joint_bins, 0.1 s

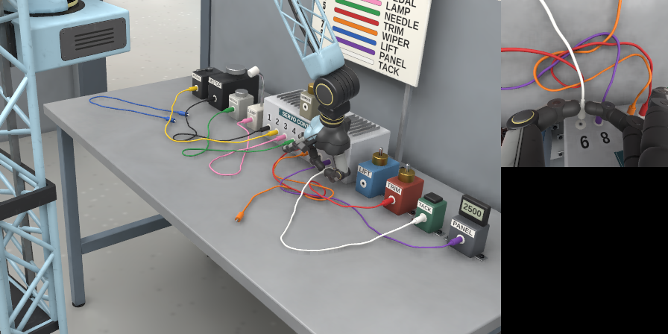R joints -2 81 -32 91 -83 -44 5, 728 -188 40, 22 21 -95, 12 96 24, 5, tips 0 -19 157, 30 119 162, 0 10 159, -30 126 156. Torso joints 800. Camera -596 -1159 866, 65 61 -45, 70 -72 4

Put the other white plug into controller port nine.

128 128 128 126 127 128 130 0 128 128 128 128 128 128 128 128 128 128 128 128 128
